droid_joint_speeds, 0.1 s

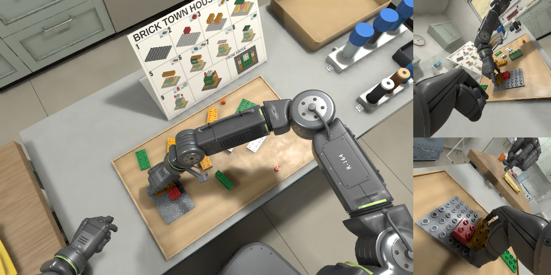R joints 90 32 -108 90 106 -36 -29, 539 -32 877, 4 0 -100, 24 97 1, 41, tips 13 5 99, 12 79 101, 5 38 53, -8 36 47, -18 35 43. L joints 87 57 -92 98 129 -43 -48, 527 135 976, 2 -32 -95, -33 89 -31, 0, tips 17 -37 67, 15 -40 104, 5 -37 62, -8 -34 55, -19 -32 50. Torso joints 690. Base. Camera 323 29 1733, 25 -28 -93, -73 -68 1

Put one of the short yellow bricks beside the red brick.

[0.04, 0.00, 0.01, 0.02, 0.00, -0.03, 0.04, 0.48, -0.001, -0.015, 0.021, -0.002, 0.011, 0.025, 0.000, 0.000, 0.000, 0.000, 0.000, 0.000, 0.000, 0.000, 0.000, 0.00, 0.00, 0.00, 0.01, 0.00, 0.00, 0.01, 1.00, 0.000, 0.000, 0.000, 0.000, 0.000, 0.000, 0.000, 0.000, 0.000, 0.000, 0.000, 0.000, 0.000, 0.000, 0.000, 0.000, 0.000, 0.000, 0.00]
